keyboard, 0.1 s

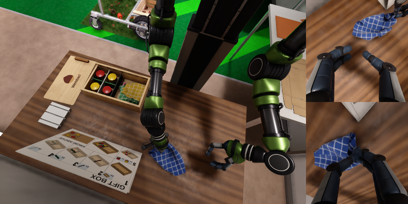R 68 732 92, -2 100 -6, -53 4 84, 0, tips 0 -3 144, 12 1 145, -12 3 146. L 312 656 27, -47 86 -19, -43 -4 90, 26, tips 0 22 146, 12 -21 147, -12 -21 147. Base. Camera 813, 6 91 41, 100 -7 0

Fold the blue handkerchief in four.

R> r3 L> x1
